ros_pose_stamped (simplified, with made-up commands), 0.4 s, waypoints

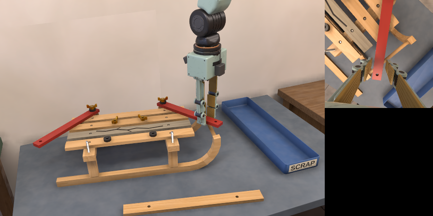R 651 42 173, 0 0 -100, 19 -98 0, 48. Base. Camera -97 773 764, 72 -52 -47, -61 -79 -5
pose: {position: {x: 0.6509, y: 0.0420, z: 0.1735}, orientation: {x: -0.995, y: -0.096, z: 0.000, w: 0.001}}
gripper: {position: 0.0481}
base: {forward: 0.0000, left: 0.0000, turn_left: 0.000}

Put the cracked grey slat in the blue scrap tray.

pose: {position: {x: 0.6531, y: 0.0458, z: 0.1998}, orientation: {x: -0.994, y: -0.107, z: 0.001, w: 0.000}}
gripper: {position: 0.0441}
base: {forward: 0.0000, left: -0.0001, turn_left: 0.000}
